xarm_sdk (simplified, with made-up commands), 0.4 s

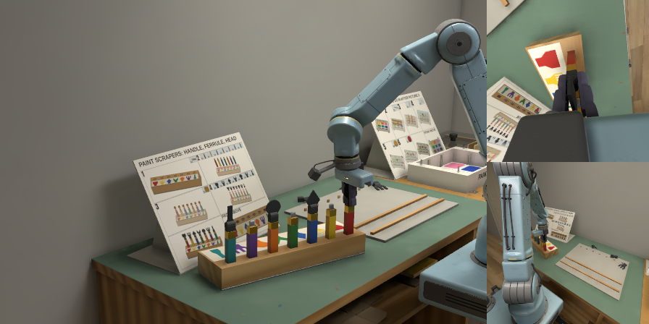R 391 222 998, -2 -9 -100, -96 27 -1, 13. Base. Camera -519 1579 1526, 66 -70 -26, -73 -69 0
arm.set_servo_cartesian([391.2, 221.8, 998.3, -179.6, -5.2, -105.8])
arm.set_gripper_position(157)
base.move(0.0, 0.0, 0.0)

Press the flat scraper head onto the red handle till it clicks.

arm.set_servo_cartesian([391.4, 221.8, 1001.5, -179.5, -5.3, -105.8])
arm.set_gripper_position(2)
base.move(0.1, 0.2, 0.0)
